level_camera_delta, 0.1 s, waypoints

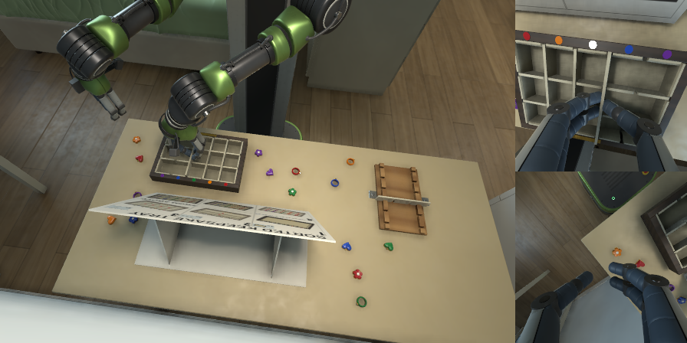R -380 616 521, 0 100 1, 78 0 -63, 22, tips 0 -20 146, 12 19 146, -12 19 146. L -162 684 429, 12 99 -1, -99 12 10, 0, tips 0 9 144, 12 -6 146, -12 -7 146. Base. Camera 730, 3 88 48, 100 -3 0

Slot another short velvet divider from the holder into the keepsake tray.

R501500500500499501501t500501500i500500500m500500500 L500512500501500500500t500483492i500517491m500516492 B500500500
